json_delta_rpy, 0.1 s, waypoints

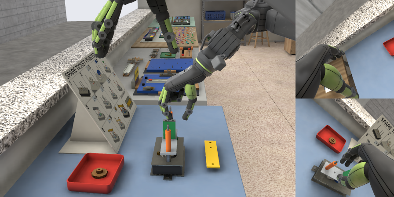R 477 -226 170, 6 -1 -100, 100 -6 7, 27, tips 15 26 124, 24 68 125, 6 68 125, -10 40 66, -22 39 59. L 551 68 410, 0 0 -100, -100 0 0, 96, tips 15 12 123, 21 -106 124, 4 -106 125, -13 -107 122, -28 -104 102. Base. Camera 503 619 513, 6 -94 -33, -100 -5 -3

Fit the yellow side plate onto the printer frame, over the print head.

{"right": {"position": {"x": -53.4, "y": -35.7, "z": -27.3}, "rotation": {"roll": 0.1, "pitch": 0.0, "yaw": 0.1}, "thumb": {"thumb_x": -0.7, "thumb_y": -0.6, "thumb_z": 0.1}, "index": {"index_x": 0.0, "index_y": 0.4, "index_z": 0.3}, "middle": {"middle_x": 0.0, "middle_y": 0.5, "middle_z": 0.0}, "ring": {"ring_x": 0.0, "ring_y": 0.0, "ring_z": 0.2}, "little": {"little_x": 0.7, "little_y": -0.2, "little_z": -0.8}}, "left": {"position": {"x": -0.5, "y": -1.7, "z": 0.2}, "rotation": {"roll": 0.0, "pitch": -0.1, "yaw": 0.0}}}
